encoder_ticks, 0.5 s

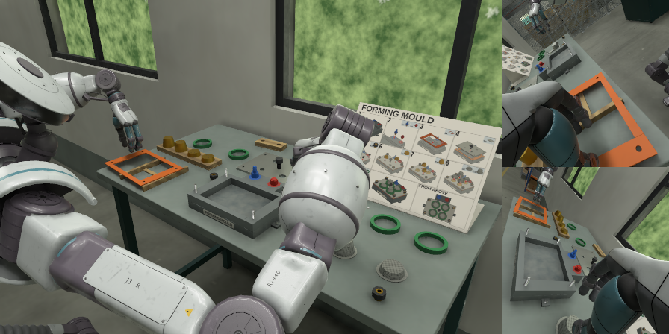R joints 103 73 -44 102 116 -76 -36, 682 -373 1035, 8 16 -98, 43 89 18, 41, tips 21 27 153, 34 89 154, 9 89 154. L joints 107 91 -61 116 125 -78 -56, 533 416 943, -1 0 -100, -15 99 0, 43, tips 22 -27 153, 34 -89 155, 9 -90 155. Torso joints 280. Base. Camera 37 -964 1511, 56 70 -44, 78 -63 -3
3225,2883,1547,3212,3371,1181,1644,41,21,27,153,34,89,154,9,89,154,3269,3078,1352,3366,3471,1160,1409,43,22,-27,153,34,-89,155,9,-90,155,280,0,0,2048

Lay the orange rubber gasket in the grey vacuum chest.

3225,2882,1547,3211,3370,1181,1644,42,21,27,153,34,89,154,9,89,154,3226,3103,1328,3346,3479,1171,1308,43,21,-27,153,34,-89,155,9,-90,155,280,0,0,2048
